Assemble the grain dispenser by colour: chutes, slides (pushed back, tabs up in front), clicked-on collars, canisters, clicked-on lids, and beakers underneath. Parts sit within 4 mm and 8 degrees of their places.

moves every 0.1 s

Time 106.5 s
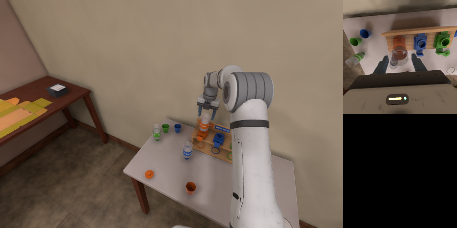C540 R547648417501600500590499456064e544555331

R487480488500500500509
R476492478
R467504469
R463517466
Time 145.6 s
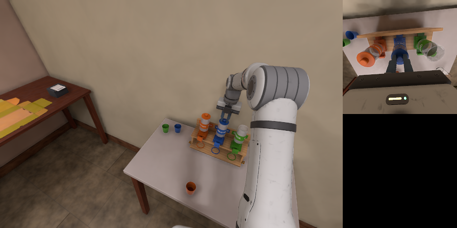C540 R570647406500600501590500455018e555548324

R500521500
R500524500
hold
R500523500
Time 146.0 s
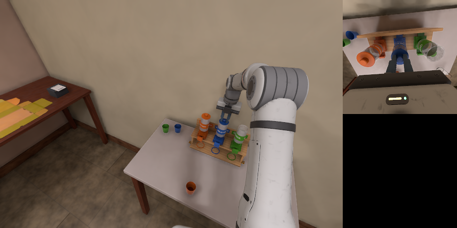C540 R570647407500600501590500455018e555549325

R500517500
R500511500
R500505500
R500500500
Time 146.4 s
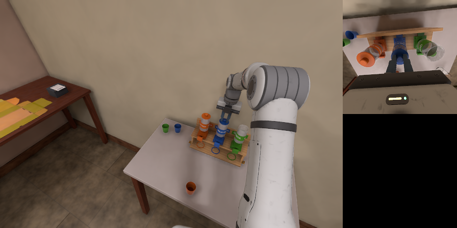C540 R570646406500600500590500455018e555548324

R500498500
R500496500
hold
hold
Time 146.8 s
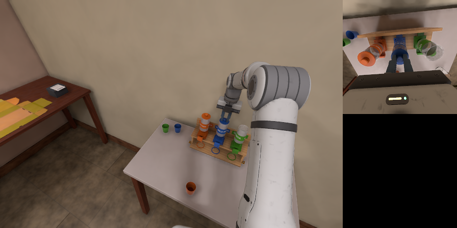C540 R570646406500600500590500455018e555548323

hold
R500502499
R500504499500500500515
hold
hold
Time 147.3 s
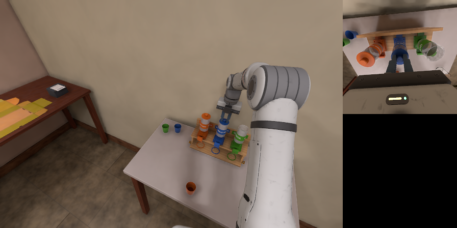C540 R570647405500600500590500455019e555548323

hold
hold
hold
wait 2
R500493500
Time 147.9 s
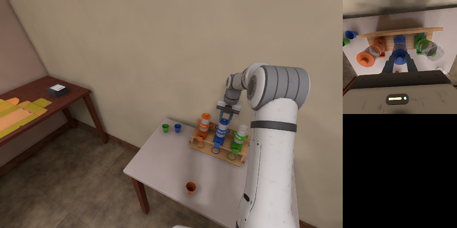C540 R570647405500600500590500455033e555548323

R501485499
R504478494
R510478486500500500509
R519488473
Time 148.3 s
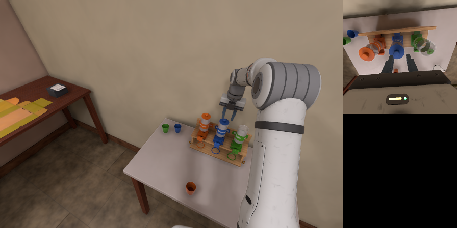C540 R572639402500600500590500455039e555545319

R527501463
R531514457
R531521456
R530527458
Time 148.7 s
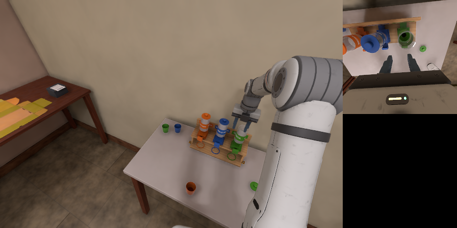C540 R585645385500600500590500455042e560539310

R529530459
R528533461
R527534462
R526537463
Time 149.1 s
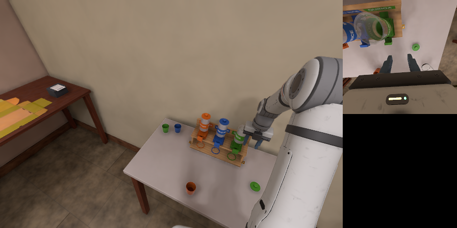C540 R596658370500600500590500455042e566538307

R525539464
R524541466
R522543469
R520546471
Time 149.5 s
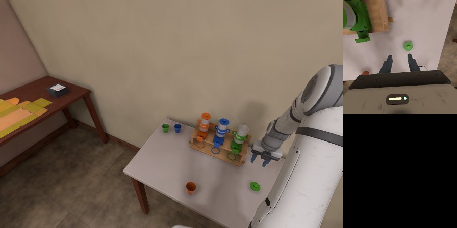C540 R605673358500600500590500455042e575542309

R518548474
R515548479
R511546485
R506537491
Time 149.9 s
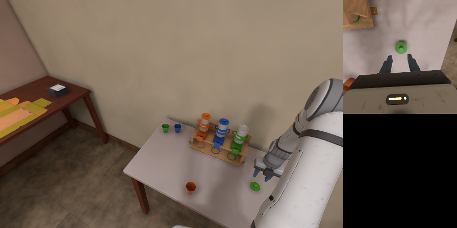C540 R611695349500600500590500455042e586552314

R503526495
R502515498
R501508499
R500503500
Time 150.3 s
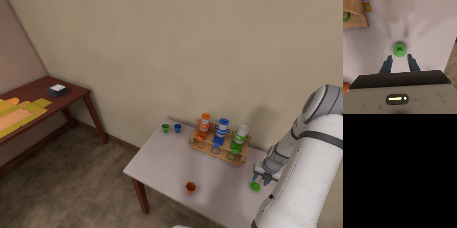C540 R612701348500600500590500455042e589558317

hold
hold
R500500500
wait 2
R500506500
R500514500
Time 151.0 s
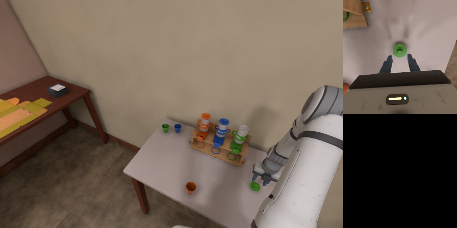C540 R612702348500600500590500455042e590558318

R500523500
R500526500
R500523500
R500515500
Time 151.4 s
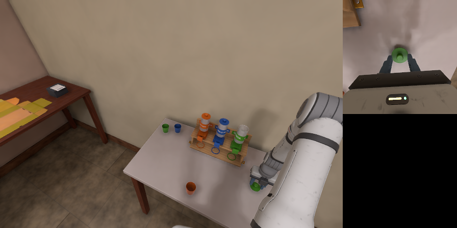C540 R612712348500600500590500455042e593566322

R500507500
hold
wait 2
R500500500500500500460
R500500500500500500460
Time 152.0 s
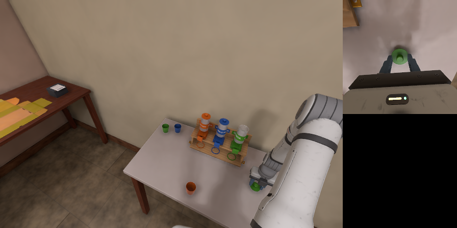C540 R612713348500600500590500455042e593567323

R500500500500500500460
R500500499500500500466
hold
hold
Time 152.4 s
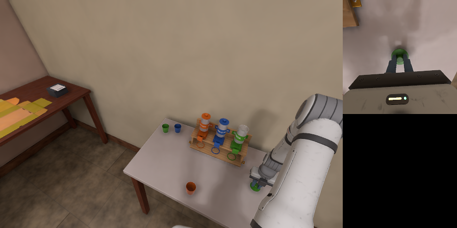C540 R612713348500600500590500455018e594567323

R500496500
R500489500
R500477501
R499463502
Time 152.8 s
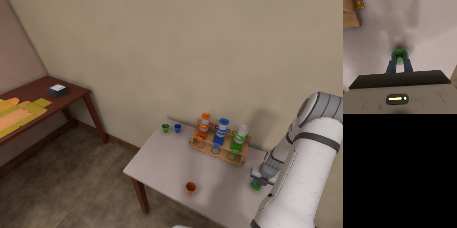C540 R612709348500600500590500455018e592564321

R499452504
R497445507
R496443511
R494443514
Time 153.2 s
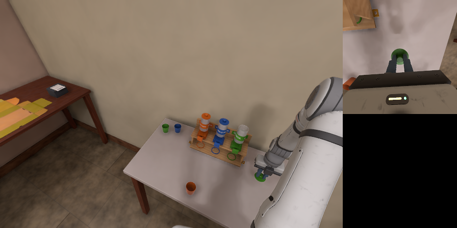C540 R611688351500600500590500455018e584549312

R493444518
R492445522
R490447525
R489450529
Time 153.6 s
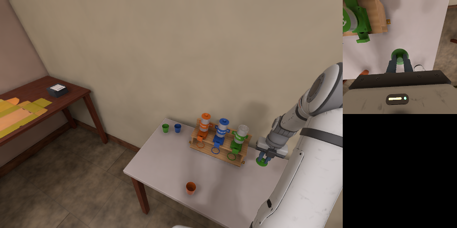C540 R607665359500600500590500455018e574539305

R487453533
R486455536
R484459539
R483463542
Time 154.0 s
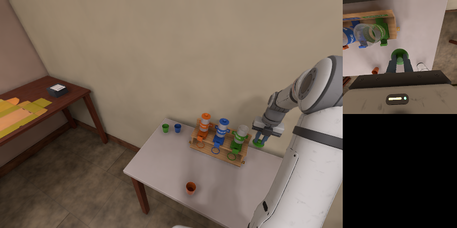C540 R602647373500600500590500455018e567537304

R482471545
R482481546
R484494539
R489507526
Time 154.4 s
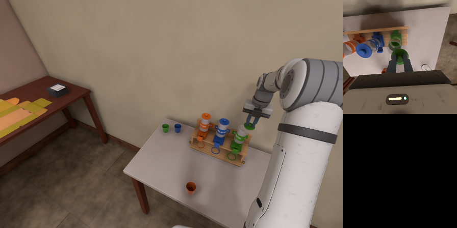C540 R594638390500600500590500455018e564541312

R494512513
R498510505
R499505501
R500502500
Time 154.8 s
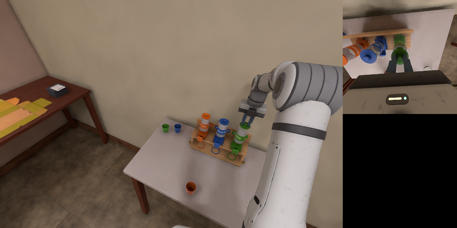C540 R593642394500600500590500455018e564543315

hold
hold
hold
R500503500
R500506500
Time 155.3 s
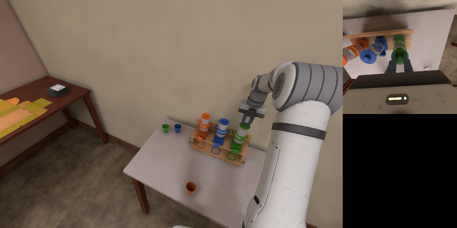C540 R593643394500600500590500455018e564544316

R500509500
R500508500
R500507499
R500506499
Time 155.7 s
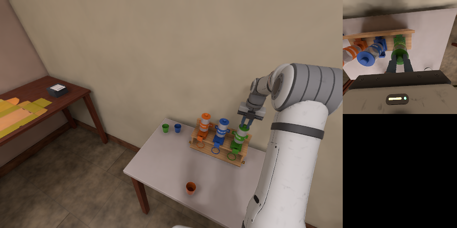C540 R593646394500600500590500455018e565545317

R500507500
R500510500
R500514500
R500518500
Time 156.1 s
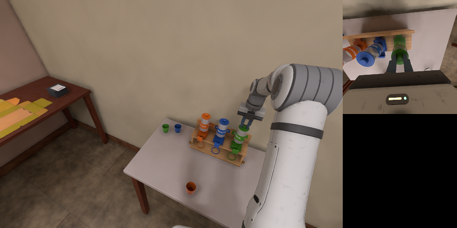C540 R593647395500600501590500455018e565545318

R500521500
R500523500
R500524500
R500523500
R500517500
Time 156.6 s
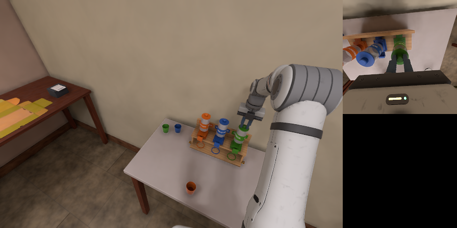C540 R593647395500600501590500455018e566545319

R500510500
R500505500
R500500500
R500498500
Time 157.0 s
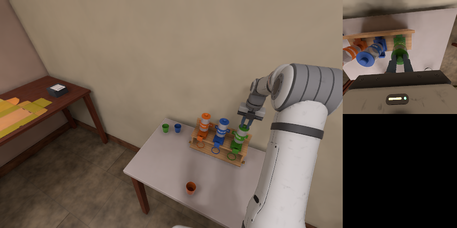C540 R593646394500600500590500455018e565545317

R500496500
hold
hold
hold
hold
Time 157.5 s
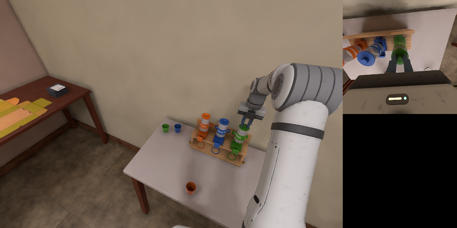C540 R593646394500600500590500455018e565545317

hold
R500502499
R500504500500500500515
R500504500
hold
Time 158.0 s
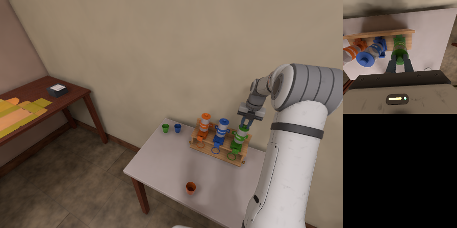C540 R593647394500600500590500455024e565545317

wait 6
R500501500
hold
hold
R500493500
R499486499
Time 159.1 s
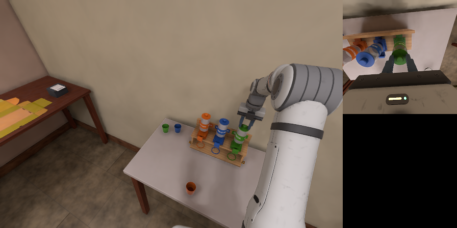C540 R593646394500600500590500455033e565545317

R495481497499497501500
R488483493496494502538
R480490489493489503500
R473498486491486503500
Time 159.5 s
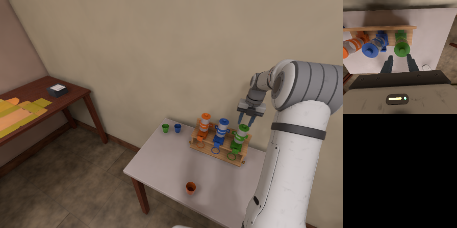C540 R588640391498600495593500463043e562542315

R469506483490483503500
R469509482490483503500
R469512481489483502500
R470513482489483502500
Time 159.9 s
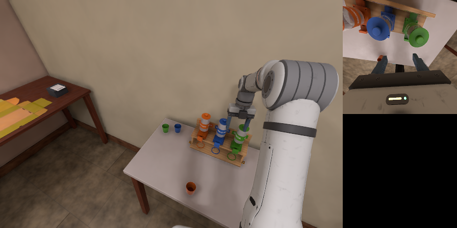C540 R577642385497598483598500483071e558542316

R470515482488482501500
R471516482488482500500
R471516482489483500500
R471517482489483499500
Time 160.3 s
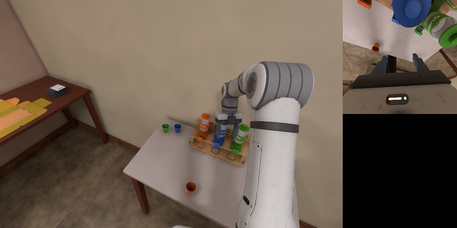C540 R564650377504594465599500511071e551545320

R472517482489483498500
R472518482489483498500
R473518483490483497500
R473519483490483496500
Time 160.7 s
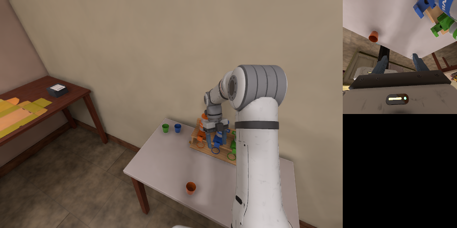C540 R553657370517587454594500534071e543548325

R473519483490483496500
R473519484490483495500
R474519484490482495500
R474520484491482494500
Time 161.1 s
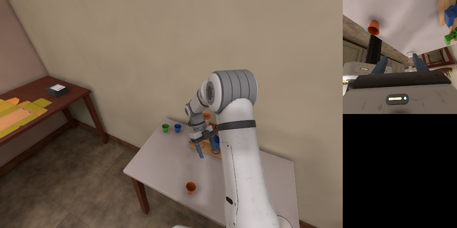C540 R542665363535578449583500556071e531553329

R475521484491483493500
R475521485492483493500
R475521486492483492500
R475521486493483492500
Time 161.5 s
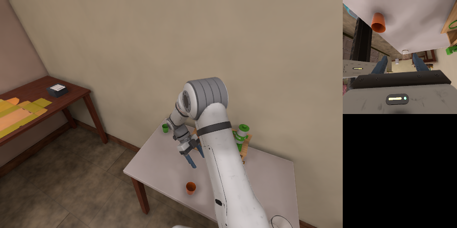C540 R532673357555568451567500575071e517561332

R476522486493483491500
R476523486494483491500
R476523487494483491500
R476524487495483491500
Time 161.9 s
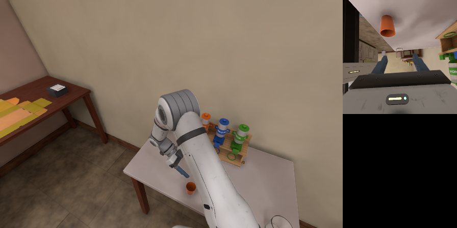C540 R522683352574555461547500588071e501571332

R477525487496483490500
R478526487496483490500
R480527488497483490500
R484527489497484491500
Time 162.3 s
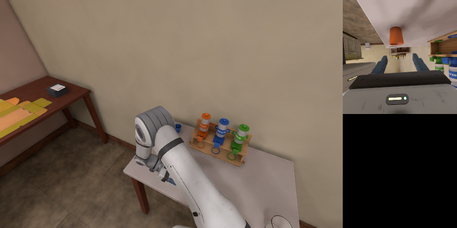C540 R513693346588542478524500597071e485585329

R490525491498488493500
R496520494499492495500
R501514497500496498500
R502508498
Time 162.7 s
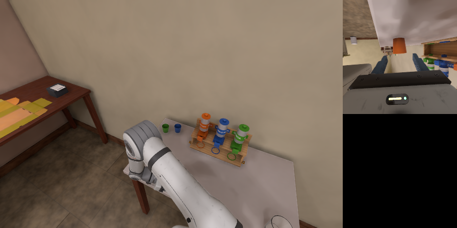C540 R510701344593534489512500599071e477595327

R502503499
R501500500500500500500
hold
hold
hold
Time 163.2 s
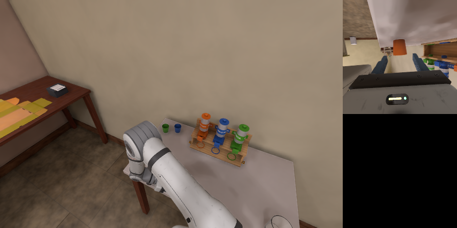C540 R510703344593534489511500599071e477595327

R505502499
R511505499
R520510498
R525513497
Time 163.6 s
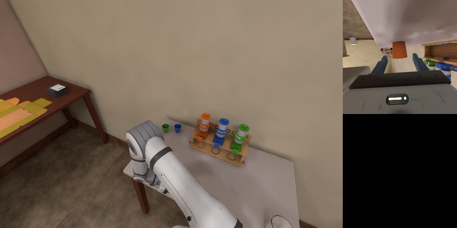C540 R516705343593534489511500599071e478596329

R527513496
R525511496
R519509498
R512506498
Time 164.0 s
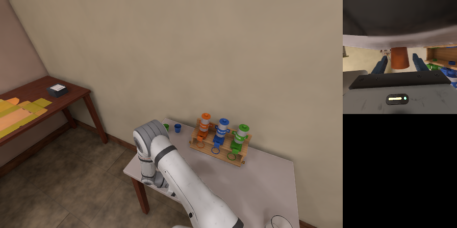C540 R525710342593534489511500599071e482599333

R505503499
hold
hold
R500499500500500500476
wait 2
